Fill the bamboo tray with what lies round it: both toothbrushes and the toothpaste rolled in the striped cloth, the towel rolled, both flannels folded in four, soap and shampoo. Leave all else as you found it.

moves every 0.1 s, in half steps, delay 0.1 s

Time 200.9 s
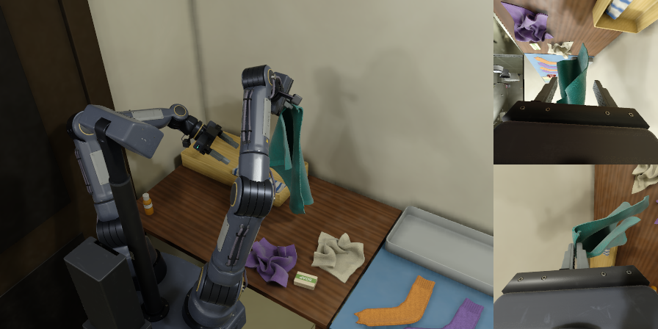C539 R523705578540571558460570441004e493706479 L475768601580556477537485592070e364715574

hold
hold
hold
hold
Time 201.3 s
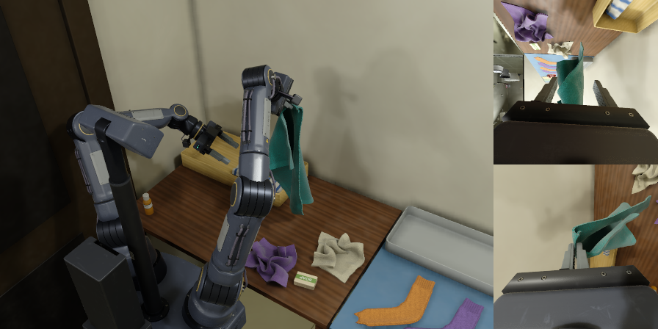C539 R523705578540571558460570441004e493706479 L475768601580556477537485592070e364715574

hold
hold
hold
hold
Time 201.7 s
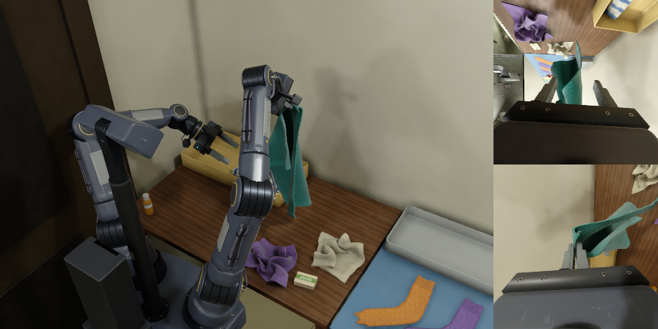C539 R523705578540571558460570441004e493706479 L475768601580556477537485592070e364715574

hold
hold
hold
hold
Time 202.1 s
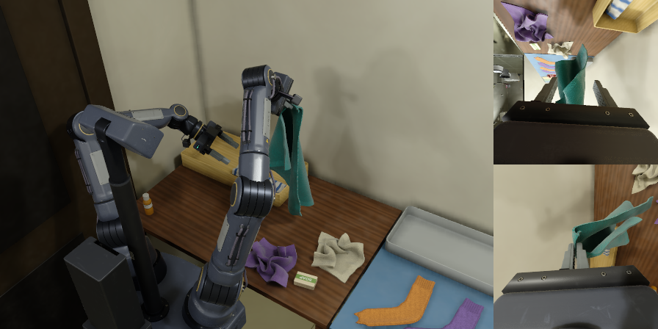C539 R523705578540571558460570441004e493706479 L475768601580556477537485592070e364715574

hold
hold
hold
hold
